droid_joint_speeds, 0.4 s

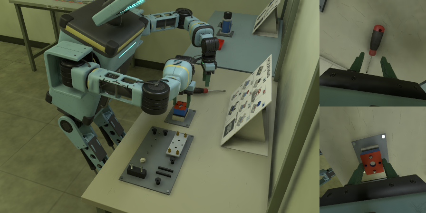R joints 108 8 -92 102 85 -87 4, 397 41 77, 0 2 -100, 100 0 0, 53. L joints 110 60 -95 112 86 -84 -101, 455 299 70, 0 0 -100, -44 90 0, 48. Torso joints 440. Base. Camera 694 -1068 856, -28 77 -57, 94 35 1

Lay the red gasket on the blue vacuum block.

[0.00, 0.00, 0.00, 0.00, 0.00, 0.00, 0.00, 0.39, 0.00, 0.00, 0.00, 0.00, 0.00, 0.00, 0.00, 0.56, 0.000, 0.000, 0.000, 0.000]
